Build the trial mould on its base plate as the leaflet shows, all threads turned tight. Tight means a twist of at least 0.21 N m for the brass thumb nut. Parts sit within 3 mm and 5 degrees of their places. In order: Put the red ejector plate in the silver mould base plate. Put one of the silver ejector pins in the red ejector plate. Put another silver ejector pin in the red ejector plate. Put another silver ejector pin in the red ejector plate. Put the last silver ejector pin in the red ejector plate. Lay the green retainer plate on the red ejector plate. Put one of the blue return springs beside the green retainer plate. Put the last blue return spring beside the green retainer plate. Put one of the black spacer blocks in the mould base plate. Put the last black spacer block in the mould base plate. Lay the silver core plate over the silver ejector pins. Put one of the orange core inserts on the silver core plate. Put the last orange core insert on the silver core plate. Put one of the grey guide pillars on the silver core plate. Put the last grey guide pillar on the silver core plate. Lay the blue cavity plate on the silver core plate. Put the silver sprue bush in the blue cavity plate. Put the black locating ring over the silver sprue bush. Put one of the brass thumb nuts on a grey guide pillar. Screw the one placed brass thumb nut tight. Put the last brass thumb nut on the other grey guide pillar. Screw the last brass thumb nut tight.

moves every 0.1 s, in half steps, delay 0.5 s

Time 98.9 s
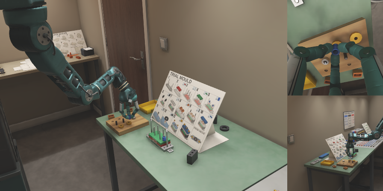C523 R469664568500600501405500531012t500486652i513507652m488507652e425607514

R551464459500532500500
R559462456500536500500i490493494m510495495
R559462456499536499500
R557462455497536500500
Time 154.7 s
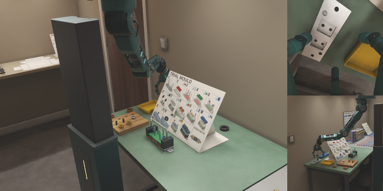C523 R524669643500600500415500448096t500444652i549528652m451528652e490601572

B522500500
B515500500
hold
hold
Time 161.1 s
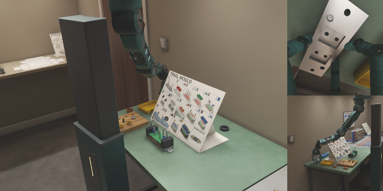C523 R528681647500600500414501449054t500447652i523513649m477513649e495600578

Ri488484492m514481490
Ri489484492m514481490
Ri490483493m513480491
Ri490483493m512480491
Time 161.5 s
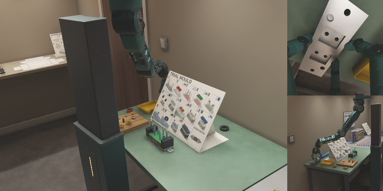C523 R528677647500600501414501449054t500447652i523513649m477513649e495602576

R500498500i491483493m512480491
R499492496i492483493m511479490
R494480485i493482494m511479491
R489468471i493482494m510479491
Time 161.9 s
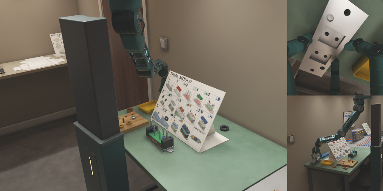C523 R528677647500600500414500449054t500447652i523513649m477513649e495602576

R486458461i494482494m509478491
R486458461t500538489i495482494m509478491
R489468471i496481494m508478491
R494482485i496481494m508478491
Ri497480494m507478492
Ri497480494m507478492
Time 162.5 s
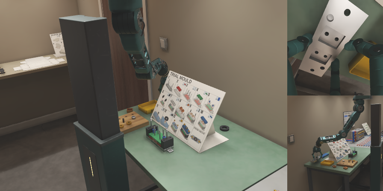C523 R526672643500600500414500449054t500447652i523513649m477513649e492607569

Ri497480495m507478493
Ri497480495m507478492
Ri497480495m507478492 B498500503
Ri497480495m507478492 B491500511
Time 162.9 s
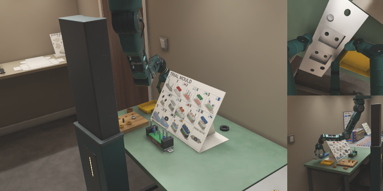C523 R524666638500600501414501449054t500447652i523514649m477513649e491610565

Ri498480495m507478492 B481500523
R493494497i498480495m507478492 B471499535
Ri498480495m507478492 B462498547
R490494495i498480495m507478492 B454498556
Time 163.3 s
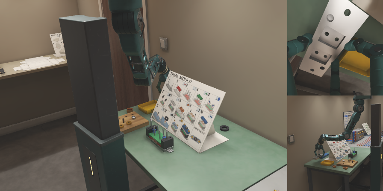C523 R524667638500600500414500449054t500447652i523514649m477513649e491610565

Ri498480495m507478492 B448497562
Ri498480495m507478492 B443496569
Ri498480495m507478492 B439496573
Ri498480496m507478493 B437496575
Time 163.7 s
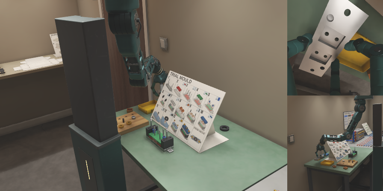C523 R507667636500600500418500442054t500447652i523514649m477513649e477610559

R499494496i498480496m507478493 B436495577
Ri498480496m507478493 B437495576
Ri498480495m508478492 B439496571
Ri498480495m508478492 B444496566
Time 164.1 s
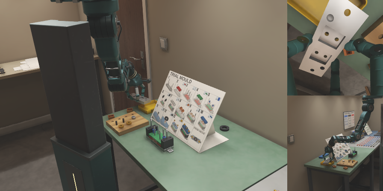C523 R459667623500600500433500425054t500447652i523514649m477513649e450610543

R506498501i498480496m508478493 B449497561
Ri498480496m508478493 B456497552
Ri498480496m508478493 B465498542
Ri498480496m508478493 B474498531
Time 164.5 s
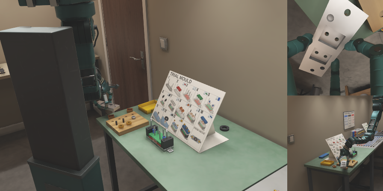C523 R418667602500600500450500413054t500447652i524514649m477513649e424610519

R504500504i498480495m508478492 B483499519
Ri498480495m508478492 B492499507
R505500507i499480496m508478493
Ri499480496m508479493
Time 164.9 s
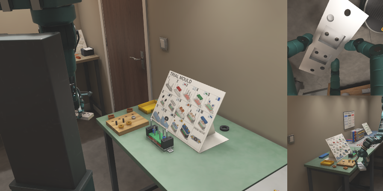C523 R388666577500600501466501406054t500447652i524514649m477513649e409610499

Ri499480496m508479493
Ri499480496m508479493
Ri499480496m508479493
Ri499480496m508479493
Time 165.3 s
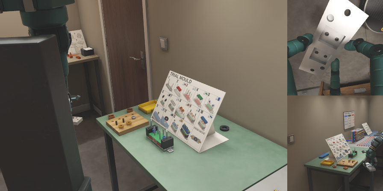C523 R381666569500600501471501404054t500447652i524514649m477513649e406610494

Ri499480496m508479493
Ri499480496m508479493
Ri499480496m508479493
R502496498i499480496m508479493 B500500500
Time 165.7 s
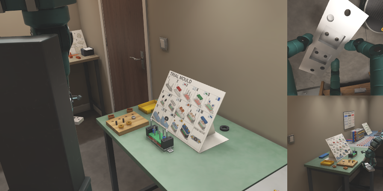C523 R382667570500600500471500404054t500447652i524514649m477513649e406610494

R519494492500504500500i499480496m508479493
R542490484500508500500i499480496m508479493
R571486477502512500500i499480496m508479493
R594484470502516500500i499480496m508479493
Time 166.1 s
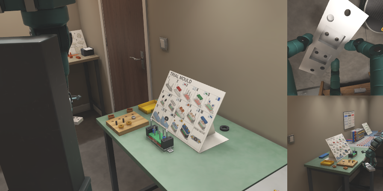C523 R381667570500600500471500404054t500447652i524514649m477513649e406610494

R604482467500516498500i499480496m508479493
R602482467500516498500i499480496m508479493
R600482466500518498500i499480496m508479493
R600482466500518498500i499480496m508479493
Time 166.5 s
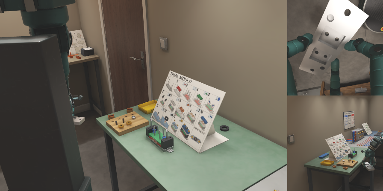C523 R390665567500600501466500406054t500447652i524514649m477513649e411613490

R600482468500518498500i499480496m508479493
R602482469500518500500i499480496m508479493
R602482467500518500500i499480496m508479493
R602482467500518498500i499480496m508479493
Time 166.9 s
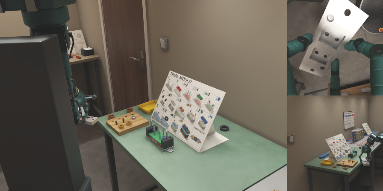C523 R412662560500600501454501411054t500447652i524514649m477513649e419617481

R602482467500518498500i499480496m508479493
R600482466500516498500i499480496m508479493
R600482468500516498500i499480496m508479493
R602482469500518498500i499480496m508479493
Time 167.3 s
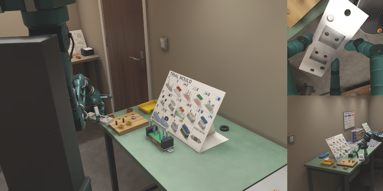C523 R434658552500600501442501418054t500447652i524514649m477513649e425619474

R602482467500518498500i499480496m508479493
R602482467500518496500i499480496m508479493
R600482468500518496500i499480496m508479493
R600482468500518498500i499480496m508479493
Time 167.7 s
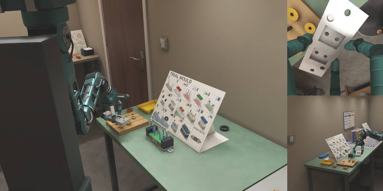C523 R454655546500600501434501425054t500447652i524514649m477513649e429619471

R598482468500516498500i499480496m508479493
R594486470500516498500i499480496m508479493
R575494476500514498500i499480496m508479493
R552504481500510498500i499480496m508479493
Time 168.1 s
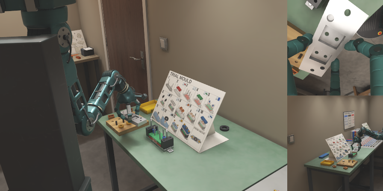C523 R476652539502600501424502435054t500447652i524514649m477513649e434619472

R527508491i499480496m508479493
R508508497i499480496m508479493
R500504500i499480496m508479493
Ri499480496m508479493
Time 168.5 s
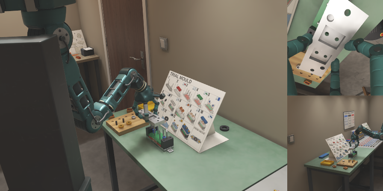C523 R497649532502600501416502445054t500447652i524514649m477513649e442617475

R500498500i499480496m508479493
Ri499480496m508479493
Ri499480496m508479493
Ri499480496m508479493
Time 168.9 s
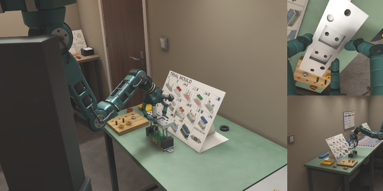C523 R502651530502600501415502448054t500447652i524514649m477513649e443617475

R498496498i499480496m508479493
R496496498i499480496m508479493
Ri499480496m508479493
Ri499480496m508479493
Ri499480496m508479493
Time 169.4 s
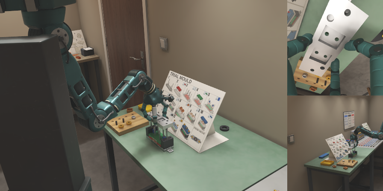C523 R502652530502600501415502448054t500447652i524514649m477513649e443617475

Ri499480496m508479493
Ri499480496m508479493
R500500498502500500500i499480496m508479493
R502502498i499480496m508479493
R500506498i499480496m508479493
R500508500500500500500i499480496m508479493
R498508500i499480496m508479493
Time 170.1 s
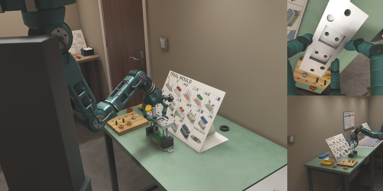C523 R502651530502600501415502448054t500447652i524514649m477513649e442617475

R500508500i499480496m508479493
R500510500i499480496m508479493
R500508498i499480496m508479493
R498508498i499480496m508479493
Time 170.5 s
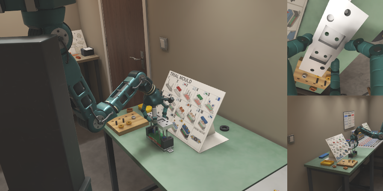C523 R502653529502600501415502448054t500447652i524514649m477513649e442617474

R498508500i499480496m508479493
R500508500i499480496m508479493
R500506500i499480496m508479493
R502504500i499480496m508479493
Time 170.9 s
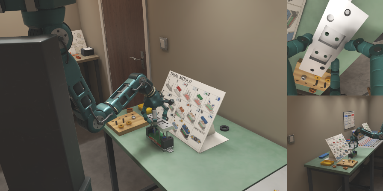C523 R502656529502600501415502448054t500447652i524514649m477513649e442617474

R500500502i499480496m508479493
Ri499480496m508479493
R498498502i499480496m508479493
R498498500i499480496m508479493
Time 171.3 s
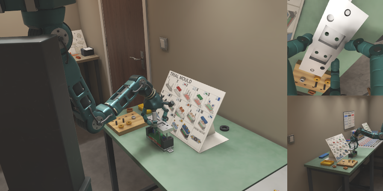C523 R502658529502600501415502448054t500447652i524514649m477513649e441617474

Ri499480496m508479493
R498498498i499480496m508479493
Ri499480496m508479493
R500498498i499480496m508479493
R502498498i499480496m508479493
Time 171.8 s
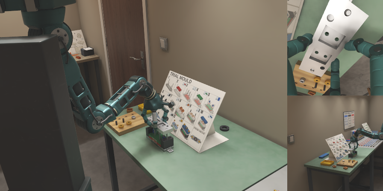C523 R502658529502600501415502448054t500447652i524514649m477513649e441617474

Ri499480496m508479493
R502498502i499480496m508479493
R500502502i499480496m508479493
R498504500i499480496m508479493
R498508500i499480496m508479493
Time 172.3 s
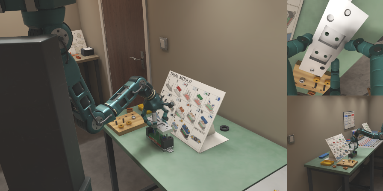C523 R502658529502600501415502448054t500447652i524514649m477513649e441617473

R500510500i499480496m508479493
R500508500i499480496m508479493
R498508498i499480496m508479493
R498508498i499480496m508479493
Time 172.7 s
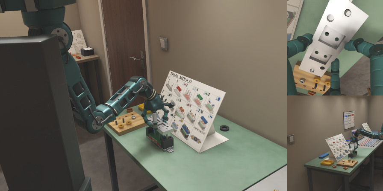C523 R502659529502600501415502448054t500447652i524514649m477513649e441617473

R500510500i499480496m508479493
R500508500i499480496m508479493
R500508500i499480496m508479493
R498508500i499480496m508479493
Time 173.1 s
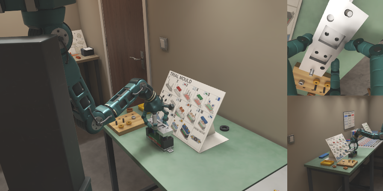C523 R502661529502600501415502448055t500447652i524514649m477513649e441618473

R498508500i499480496m508479493
R500508500i499480496m508479493
R500510500i499480496m508479493
R500510500i499480496m508479493
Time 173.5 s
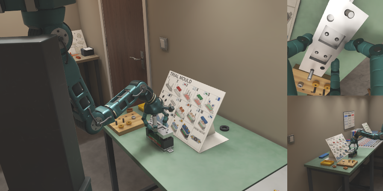C523 R502664529502600501415502448055t500447652i524514649m477513649e440618473

R500506500i499480496m508479493
Ri499480496m508479493
Ri499480496m508479493
Ri499480496m508479493
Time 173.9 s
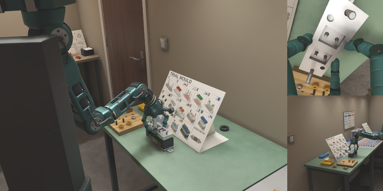C523 R502667529502600501415502448055t500447652i524514649m477513649e440618472

Ri499480496m508479493
R500498500i499480496m508479493
Ri499480496m508479493
Ri499480496m508479493
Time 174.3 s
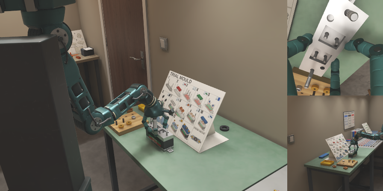C523 R502667529502600501415502448055t500447652i524514649m477513649e440618472

Ri499480496m508479493
R500500500t500526495i498488498m507487496
Rt500506499i500497499m501497499
Rt500499500i501500500m499500500
Rt500499500i501501500m499501500
Rt500499500i502501500m498501500
Rt500499500i503502500m498501500
Rt500495500i511506501m490506501
Rt500488500i525514502m476514502
Rt500491501i524514503m473516502
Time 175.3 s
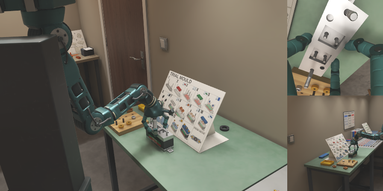C523 R502667529502600501415502448058t500444652i525514649m476514649e440618472

Rt500497500i515508502m483510501
Rt500503500m495503500
Rt500504500
R500496500t500504500
R498480500t500504500
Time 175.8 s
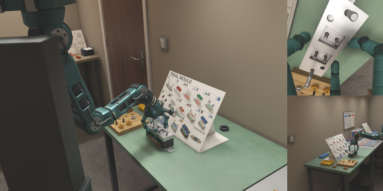C523 R502667530502600502415503448088t500436652i541524651m460523652e440618472

R498460500t500505500
R494440501500502502500
R481432506500504502500t500503500i497498500m504498500
R460448514500508500500t500507500i492495500m509495500
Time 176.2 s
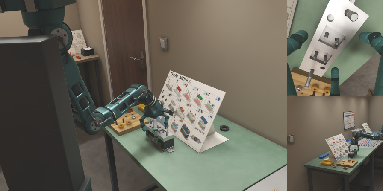C523 R502667529502600501415503448103t500437652i550529652m450529652e440618472

R439470522500514500500t500510500i490494500m511494500
R416494529498520502500t500509500i490494500m511494500
R402510534498524502500t500511500i490494500m510494500
R396516535500524502500t500511500i490494500m510494500
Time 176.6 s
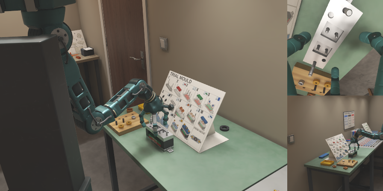C523 R500655530502600502414502449098t500443652i550529652m451528652e441617474

R395516537500524502500t500512500i491495500m504498500
R395516537500524502500t500505500i496497500m504498500
R395516537500524502500t500505500i496498500m503498500
R395516537500524502500t500505499i493496498m508496499
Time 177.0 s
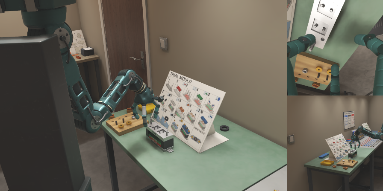C523 R486652535502600501409502459075t500452652i540523653m462522652e435618475

R394516537500526502500t500501500i499500500m500500501
R394516537500526502500t500501500i501500500m500500501
R395516537500524502500t500499501i502501501
R395516537500524502500
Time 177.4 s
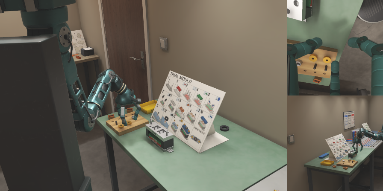C523 R463656543502600501403502476055t500464653i531518653m469518652e430618478

R400518536500524502500
R412522531500520504500
R431524525500516504500
R460522514500510502500
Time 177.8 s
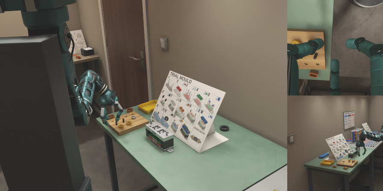C523 R440659551501600500400501495050t500467652i528516652m471517653e423615487

R487516505
R500510500
hold
R500500500
